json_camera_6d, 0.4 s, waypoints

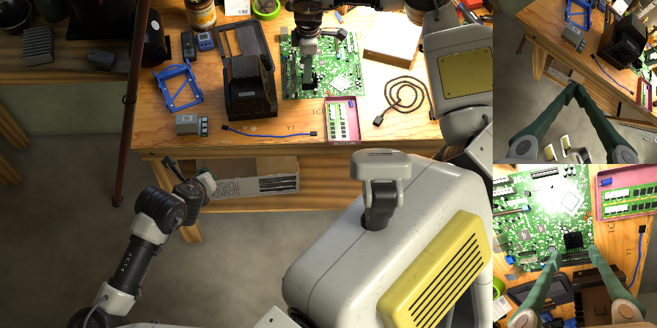R 177 -282 1632, 6 50 87, 1 87 -50, 58. L -112 27 1458, 10 -25 96, 88 -43 -20, 0. Camera 2258, -7 -50 -86
{"right": {"position": [0.177, -0.282, 1.632], "rotation": [0.998, -0.044, -0.049, 0.013, 0.867, -0.499], "gripper": 0.058}, "left": {"position": [-0.112, 0.027, 1.458], "rotation": [-0.470, -0.865, -0.179, 0.877, -0.434, -0.204], "gripper": 0.000}}

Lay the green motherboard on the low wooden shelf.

{"right": {"position": [0.180, -0.258, 1.676], "rotation": [0.998, -0.044, -0.049, 0.014, 0.867, -0.499], "gripper": 0.058}, "left": {"position": [-0.111, 0.027, 1.458], "rotation": [-0.470, -0.865, -0.179, 0.877, -0.434, -0.204], "gripper": 0.000}}
